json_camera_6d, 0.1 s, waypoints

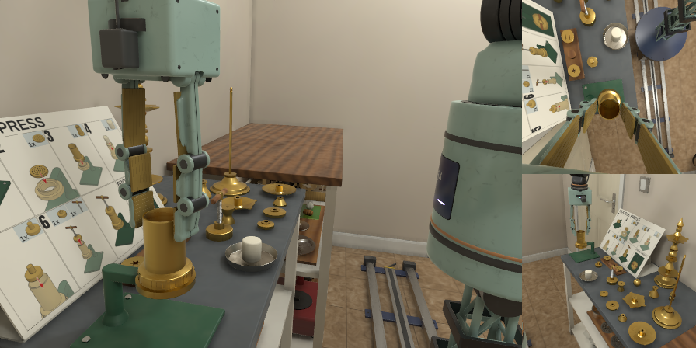R -121 47 448, -3 96 26, 87 16 -46, 61. Camera 344, 3 -96 -26
{"arm": {"position": [-0.121, 0.047, 0.448], "rotation": [0.486, -0.213, 0.847, 0.873, 0.157, -0.461], "gripper": 0.061}}

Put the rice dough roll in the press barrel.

{"arm": {"position": [-0.120, 0.028, 0.443], "rotation": [0.484, -0.214, 0.849, 0.874, 0.153, -0.460], "gripper": 0.061}}
